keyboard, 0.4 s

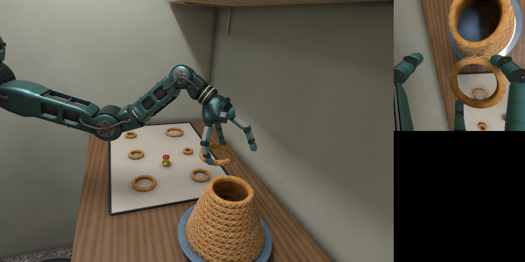R 112 343 606, 34 93 -14, -86 37 36, 126, tips 0 -77 152, 59 34 154, -59 34 154. Base. Camera 583, 3 43 90, 100 -7 0

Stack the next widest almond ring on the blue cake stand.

> d20 r3 s86 e2 x14
